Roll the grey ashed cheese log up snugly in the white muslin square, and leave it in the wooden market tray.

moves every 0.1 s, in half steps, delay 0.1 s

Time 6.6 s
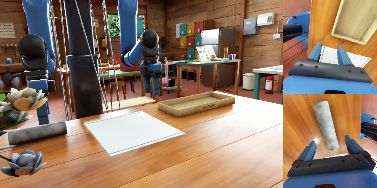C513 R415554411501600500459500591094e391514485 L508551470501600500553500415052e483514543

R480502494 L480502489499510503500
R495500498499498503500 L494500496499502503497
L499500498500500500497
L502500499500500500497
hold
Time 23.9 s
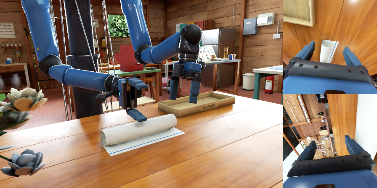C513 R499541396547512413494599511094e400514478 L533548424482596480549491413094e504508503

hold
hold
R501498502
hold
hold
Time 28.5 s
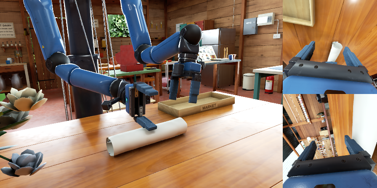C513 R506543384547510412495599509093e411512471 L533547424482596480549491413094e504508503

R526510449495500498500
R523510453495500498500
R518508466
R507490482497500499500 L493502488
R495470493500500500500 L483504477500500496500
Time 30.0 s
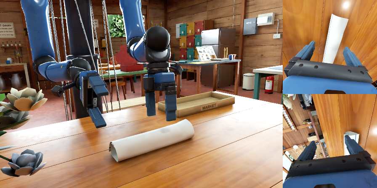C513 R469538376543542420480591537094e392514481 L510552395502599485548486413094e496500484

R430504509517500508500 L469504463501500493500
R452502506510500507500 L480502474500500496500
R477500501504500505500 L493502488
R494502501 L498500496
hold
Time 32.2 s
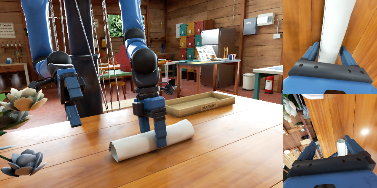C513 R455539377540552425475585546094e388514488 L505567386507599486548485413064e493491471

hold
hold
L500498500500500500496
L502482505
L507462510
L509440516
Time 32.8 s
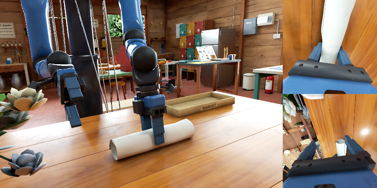C513 R455539377540552425475585546094e388514488 L505565386507599487547485413050e493492472

L515426524
R499498503 L523428538
L531440550502500499500
L540460567504500500500
L549478583505500502500
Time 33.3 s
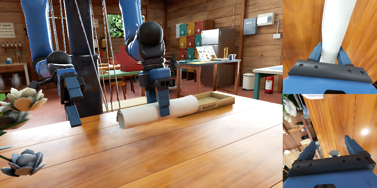C513 R455539377540552425475585546094e388514488 L511548396507599487547485413050e495499481

L553492590505500502500
L555500592505500502500
L555502592505500502500
L553502591505500502500
L553502591
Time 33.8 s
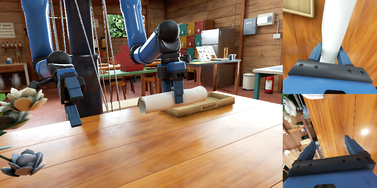C513 R455539377540552425475585546094e388514488 L526546421505599491547490413050e498507498

L555502592505500502500
L554502590
L554502590505500502500
L553502590505500502500
L553500590504500500500
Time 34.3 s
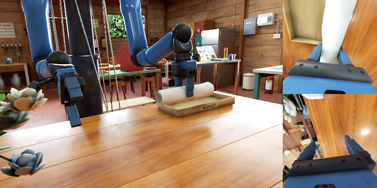C513 R455539377540552425475585546094e388514488 L541548446502600495547494412050e499512513

L555502592504500500500
L555502592505500502500
L553502586505500502500
L549500581504500500500
L540500566
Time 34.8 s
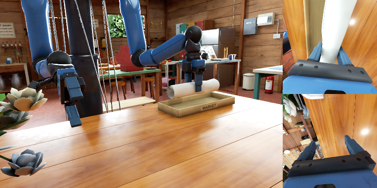C513 R455539377540552425475585546094e388514488 L556548470500600498547498412050e498513522

L528500544
L515498524
L503498507502500499500
L500498500
hold
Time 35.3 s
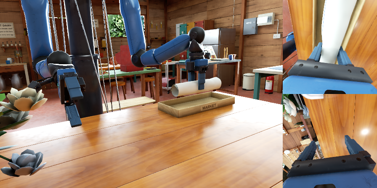C513 R455539377540552425475585546094e388514488 L561549479501600499547499412050e498513524

hold
hold
L500512500
L500530500
L499544498
L499550498503500501500
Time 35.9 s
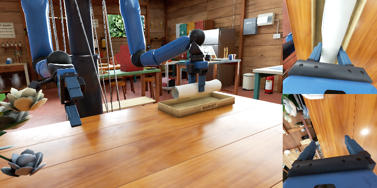C513 R455539377540552425475585546094e388514488 L561552479501600499547499412050e498514524

L499546498
L500536500500502500522
L498526501
L498518501
L500508500
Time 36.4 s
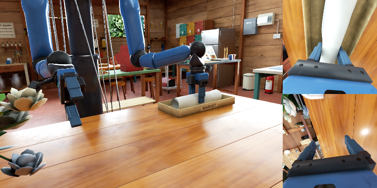C513 R455539377540552425475585546094e388514488 L561564478500600500546500411050e497514525

hold
hold
hold
hold
hold
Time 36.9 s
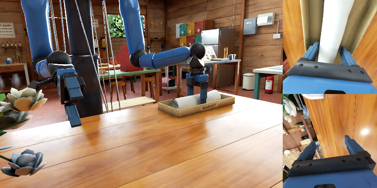C513 R455539377540552425475585546094e388514488 L561565478500600500546500411072e497514525

L500478500
L500456500
L502436499
L507424497499500498515
L528424490495500493500
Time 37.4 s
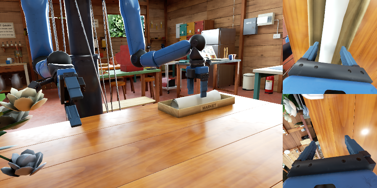C513 R455539377540552425475585546094e388514488 L562554478501600500546500411072e498514524

L548432485493500490522
L548448485493498490500
L536466488494498492500
L519484494
hold
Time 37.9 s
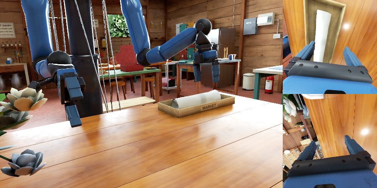C513 R455539377540552425475585546094e388514488 L572540475509599494547491412094e505512520

hold
hold
hold
hold
hold
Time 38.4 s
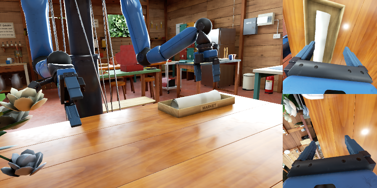C513 R455539377540552425475585546094e388514488 L572540475509599494547491412094e506512520

hold
hold
hold
hold
hold
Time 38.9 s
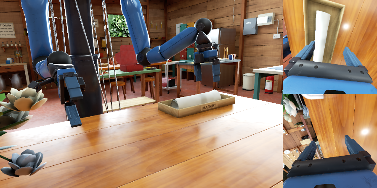C513 R455539377540552425475585546094e388514488 L572540475509599494547491412094e505512520

done
